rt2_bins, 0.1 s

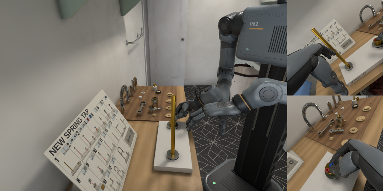R 461 -203 72, 80 -5 -60, -31 -89 -33, 1, tips 17 32 124, 24 55 125, 6 45 66, -13 42 58. L 540 46 185, 19 -18 -97, -68 69 -26, 96, tips 17 13 122, 29 -106 123, 6 -107 125, -18 -107 121. Base. Camera 983 374 570, -46 -78 -42, -85 53 -6

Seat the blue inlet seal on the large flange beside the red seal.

0 128 128 131 128 128 129 255 128 128 128 128 128 128 128 128 128 128 128 128 128 128 128 128 128 128 0 128 128 128 128 128 128 128 128 128 128 128 128 128 128 128
